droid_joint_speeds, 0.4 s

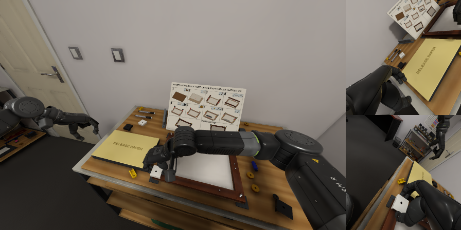R joints 86 24 -87 113 72 -56 16, 387 68 64, 0 0 -100, 26 97 0, 40, tips 15 18 124, 24 73 125, 6 74 125, -10 41 62, -21 40 56. L joints 87 73 -73 89 102 -64 -25, 522 398 136, 0 0 -100, -79 61 0, 40, tips 15 -19 124, 24 -74 126, 7 -74 126, -10 -40 66, -21 -39 60. Torso joints 227. Base. Head 0 30. Camera 136 2 530, 81 0 -59, 0 -100 0

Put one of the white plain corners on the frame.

[-0.01, -0.01, -0.01, -0.05, 0.04, 0.00, -0.06, 0.73, 0.000, 0.000, 0.000, 0.000, 0.000, 0.000, 0.000, 0.000, 0.000, 0.000, 0.000, 0.000, 0.000, 0.000, 0.000, 0.00, 0.00, 0.00, 0.00, 0.00, 0.00, 0.00, 0.59, 0.000, 0.000, 0.000, 0.000, 0.000, 0.000, 0.000, 0.000, 0.000, 0.000, 0.000, 0.000, 0.000, 0.000, 0.000, 0.000, 0.000, 0.000, 0.000, 0.00, 0.00]
